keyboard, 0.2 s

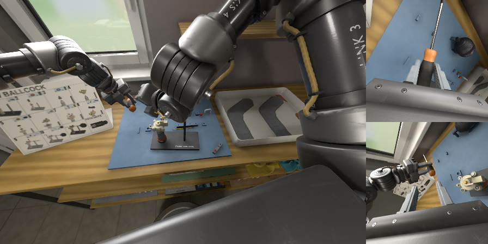R -135 284 335, -62 51 60, 67 74 6, 42. L -264 406 469, 25 92 29, 80 -37 47, 32. Base. Head -16 50. Camera 1398, 0 76 65, 100 0 0

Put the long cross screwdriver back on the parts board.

R> d23 f2 w5 k8 e2 j2 L> a5 f28 w24 e5 j6 x32
